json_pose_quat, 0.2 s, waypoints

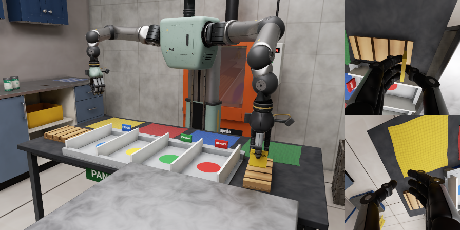R 398 -421 191, 0 0 -100, 1 100 0, 24, tips 0 -22 145, 23 20 147, 0 20 146, -23 20 147. L 469 635 119, -7 -3 -100, 94 34 -8, 2, tips 0 12 144, 23 -7 147, 0 -7 146, -23 -7 146. Base. Camera 1297 973 460, -73 -64 -25, -66 75 1
{"right": {"position": [0.398, -0.421, 0.191], "rotation": [0.002, -0.005, -1.000, 0.000], "gripper": 0.024, "thumb": [0.000, -0.022, 0.145], "index": [0.023, 0.020, 0.147], "middle": [0.000, 0.020, 0.146], "ring": [-0.023, 0.020, 0.147]}, "left": {"position": [0.469, 0.635, 0.119], "rotation": [0.022, -0.574, -0.818, 0.032], "gripper": 0.002, "thumb": [0.000, 0.012, 0.144], "index": [0.023, -0.007, 0.147], "middle": [0.000, -0.007, 0.146], "ring": [-0.023, -0.007, 0.146]}, "base": [0.000, 0.000, 0.000]}

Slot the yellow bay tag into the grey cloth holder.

{"left": {"position": [0.464, 0.605, 0.136], "rotation": [0.023, -0.574, -0.818, 0.033], "gripper": 0.000, "thumb": [0.000, -0.020, 0.124], "index": [0.023, 0.012, 0.137], "middle": [0.000, 0.010, 0.138], "ring": [-0.023, 0.009, 0.138]}}
